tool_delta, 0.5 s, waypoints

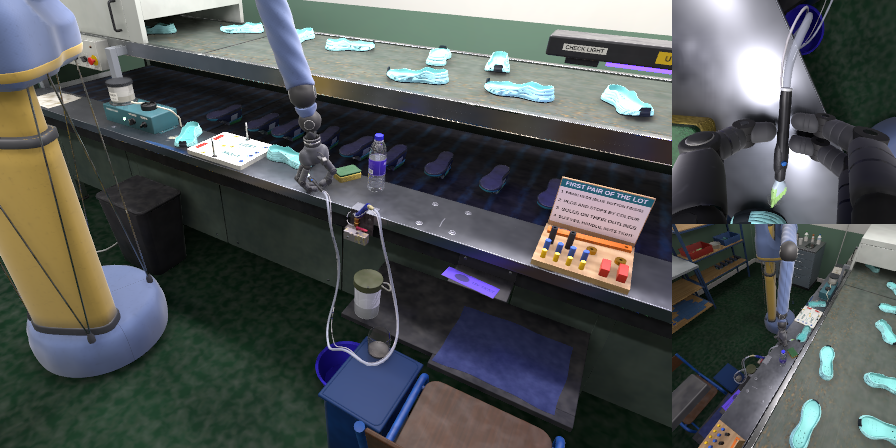R -61 809 1470, 8 100 4, -88 9 -46, 15, tips 0 -20 159, 15 17 160, -15 17 160. Base. Camera 1562, 0 55 83, 100 -1 0

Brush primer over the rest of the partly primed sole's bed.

R500500500500500500489t500508496i500493497m500492498 B500500500
